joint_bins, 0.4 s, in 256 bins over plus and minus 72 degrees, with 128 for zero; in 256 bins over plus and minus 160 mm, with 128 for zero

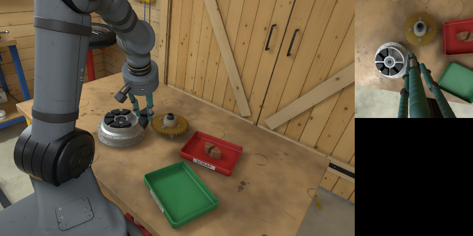R joints -72 54 10 122 3 32 -49, 468 295 1004, 30 20 -93, 75 -66 10, 37. Torso joints 755. Camera -22 -221 1443, 67 51 -54, 65 -76 8

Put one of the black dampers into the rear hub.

143 90 163 65 88 195 129 0 128
